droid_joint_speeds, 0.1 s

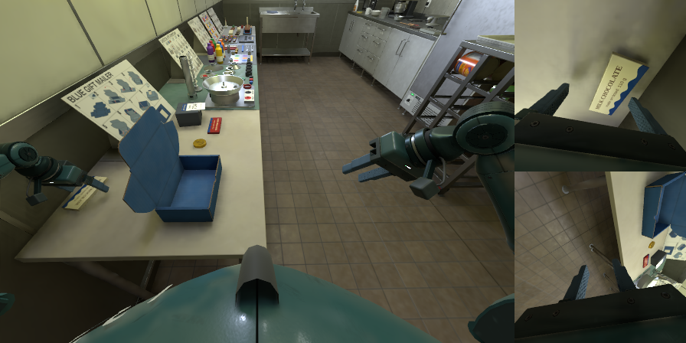R joints 23 50 -3 129 76 -96 52, 412 -234 200, 37 43 -82, 6 87 49, 43. L joints 52 71 -62 66 85 -61 -9, 500 570 34, 30 -1 -95, 2 100 0, 108. Torso joints 405. Base. Head 0 46. Camera 110 0 515, 70 0 -72, 0 -100 0

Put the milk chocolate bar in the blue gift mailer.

[0.01, -0.01, -0.02, -0.01, -0.01, 0.00, 0.00, 0.61, -0.08, -0.08, -0.01, -0.13, 0.02, 0.10, -0.08, 0.02, 0.000, 0.000, 0.000, 0.00, 0.00, 0.00]
